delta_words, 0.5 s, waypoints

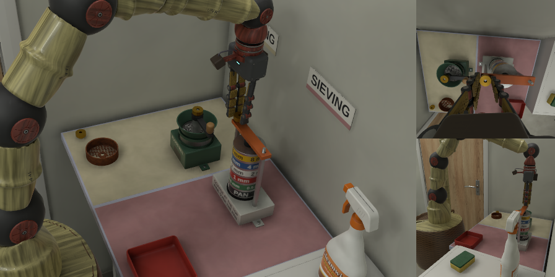R 134 842 1113, -1 100 0, 53 0 -85, 27. Camera 1088, 4 64 77, 100 -7 0

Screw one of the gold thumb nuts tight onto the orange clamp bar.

R away 1 cw 65 close 5
